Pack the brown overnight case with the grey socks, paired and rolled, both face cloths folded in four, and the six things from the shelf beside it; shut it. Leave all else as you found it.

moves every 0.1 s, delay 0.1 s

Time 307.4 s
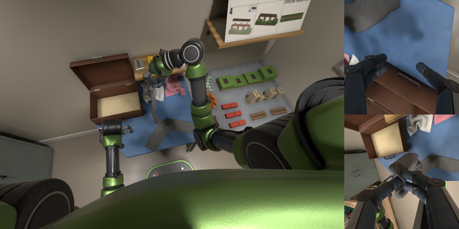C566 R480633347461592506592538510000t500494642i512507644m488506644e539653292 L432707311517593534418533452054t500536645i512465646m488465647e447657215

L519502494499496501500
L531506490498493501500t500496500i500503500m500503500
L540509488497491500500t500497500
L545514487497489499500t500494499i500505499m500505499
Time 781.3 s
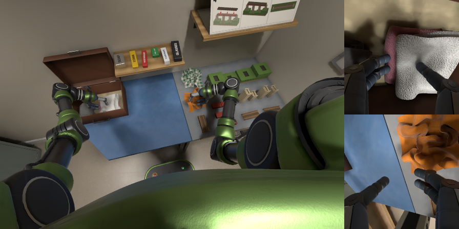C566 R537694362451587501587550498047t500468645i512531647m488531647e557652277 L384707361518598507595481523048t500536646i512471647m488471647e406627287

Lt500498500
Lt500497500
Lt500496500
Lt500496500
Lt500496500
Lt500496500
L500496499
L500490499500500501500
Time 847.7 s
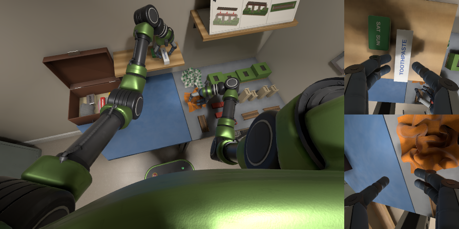C566 R535695360450587501587550498047t500468645i512531647m488531647e555653275 L490643405496598517597500523039t500528645i512473647m488472646e458612310

L499509499t500501500
Lt500501500
hold
hold
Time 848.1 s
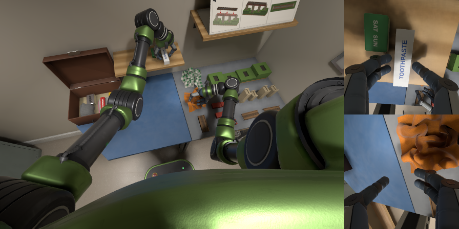C566 R535695360450587501587550498047t500468645i512531647m488531647e555653275 L490646405496598517597500523038t500528645i512473647m488473646e458613309

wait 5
Lt500495500i500505500m500505500
hold
Lt500495500i500505500
Lt500495500i500505500m500505500
Lt500495500m500504500
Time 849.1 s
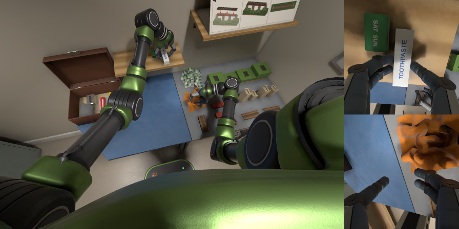C566 R535695360450587501587550498047t500468645i512531647m488531647e555653275 L490646405496598517597500523030t500524646i512478647m488477646e458613309

Lt500498499i500501499m500501499
Lt500495498i500504499m500503499
hold
Lt500494498i500505499m500504499
Lt500495499
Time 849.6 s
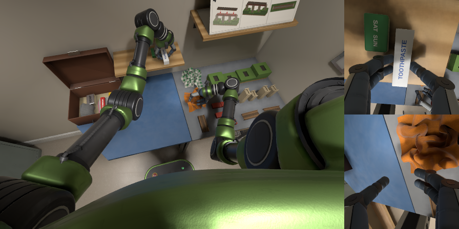C566 R535695360450587501587550498047t500468645i512531647m488531647e555653275 L490646405496598517597500523027t500522645i512479647m488478646e458613309

hold
hold
L498489497
L498480496
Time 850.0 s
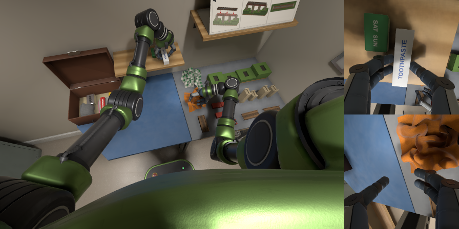C566 R535695360450587501587550498047t500468645i512531647m488531647e555653275 L490646405496598517597500523026t500522645i512479647m488478646e458613309

L497474493
L494477491
L486483487501500500500
L477489484
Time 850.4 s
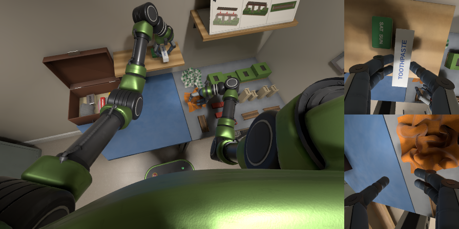C566 R535695360450587501587550498047t500468645i512531647m488531647e555653275 L489639403496598517597500523026t500522645i512479647m488478646e458613309

L465494480501500500500
L456496478501500500500
L448497476501500500500
L444498475501500500500
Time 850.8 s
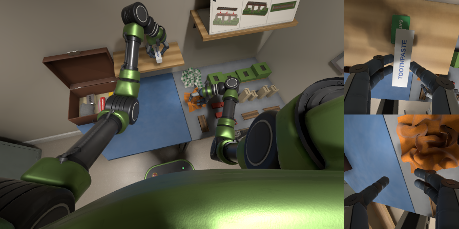C566 R535695360450587501587550498047t500468645i512531647m488531647e555653275 L479636398496598519597500523026t500522645i512479647m488478646e453619306

L443499474
L444499474501500501500
L447500475501500501500
L450500476502500501500
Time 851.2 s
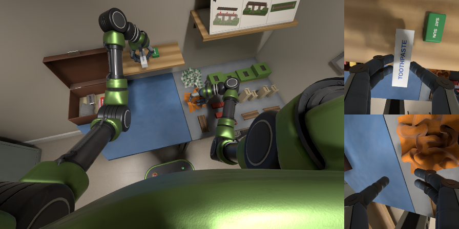C566 R535695360450587501587550498047t500468645i512531647m488531647e555653275 L460636390496598520597499523026t500522645i512479647m488478646e444626300

L452502476
L453503476502500501500
L453505476
L453506475502500501500
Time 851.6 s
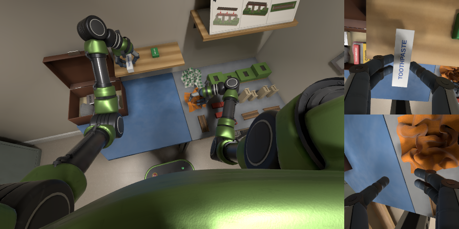C566 R535695360450587501587550498047t500468645i512531647m488531647e555653276 L444636382495597522597499523026t500522645i512479647m488478646e436631295

L454508476502500500500
L455509476502500500500
L456510478502500501500
L458510479502500501500
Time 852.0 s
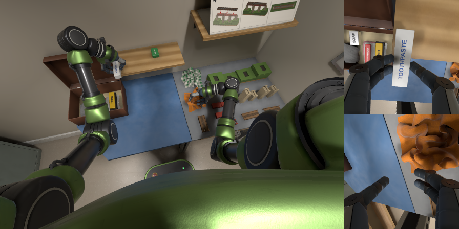C566 R537694361450587501587550498047t500468645i512531647m488531647e557652277 L429638375495597525597499524026t500522645i512479647m488478646e431635289

L459513480
L460515481
L460521482499500500500
L460526482
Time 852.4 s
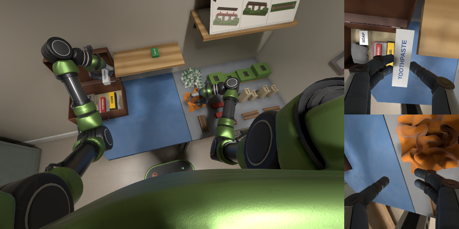C566 R537694362450587501587550498047t500468645i512531647m488531647e557652277 L415643369494596527597499524026t500522645i512479647m488478646e426638283

L461532483
L463536483499499500500
L466539485499499500500
L470541486498500500500
